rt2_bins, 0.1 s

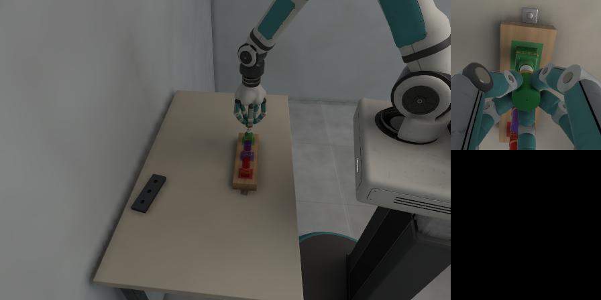R 489 -151 136, 0 -1 -100, -79 61 0, 21, tips 0 -19 147, 19 -5 147, 11 15 146, -10 15 147, -17 -6 147. Base. Camera 322 670 771, 22 -69 -68, -96 -29 -2

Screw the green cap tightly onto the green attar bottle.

0 128 128 125 128 128 128 245 128 128 128 128 128 128 128 128 128 128 128 128 128 128 128 128 128 128
